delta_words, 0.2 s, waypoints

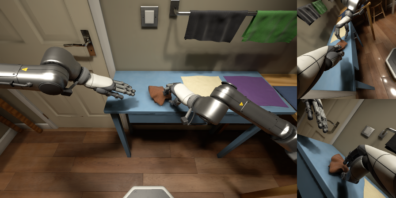R 100 456 419, -27 84 47, -41 -54 73, 28, tips 15 29 134, 25 73 135, 7 73 135, -11 74 132. L -170 416 353, -3 100 -1, -93 -3 -37, 39, tips 30 -105 101, 29 -155 105, 5 -166 110, -19 -156 105. Base. Head 0 48. Camera 1332, 0 75 67, 100 0 0

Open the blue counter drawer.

R right 12 up 9 near 14 tipnear 3 tipright 2 open 4t500498500i500503500m500502500r500503500 L right 0 close 1t500500500i500500500m500501501r500499500
